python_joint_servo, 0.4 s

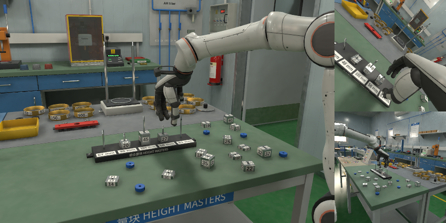R joints -16 7 95 -27 50 3, 665 155 897, 1 -8 -100, 99 11 0, 50, tips 21 31 176, 34 102 178, 9 102 178, -14 57 94, -30 56 85. Torso joints 267. Base. Camera -244 532 1219, 89 -36 -29, -38 -93 1
arm.servo_j([-0.286, 0.118, 1.656, -0.480, 0.871, 0.048])
arm.gripper.move(0.050)
arm.move_thumb(0.021, 0.031, 0.176)
arm.move_index(0.034, 0.102, 0.178)
arm.move_middle(0.009, 0.102, 0.178)
arm.move_ring(-0.014, 0.057, 0.094)
arm.move_little(-0.030, 0.056, 0.085)
torso.move(0.267)
base.move(0.000, 0.000, 0.000)

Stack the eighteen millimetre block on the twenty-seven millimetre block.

arm.servo_j([-0.127, -0.020, 1.799, -0.040, 0.872, -0.608])
arm.move_middle(0.009, 0.103, 0.178)
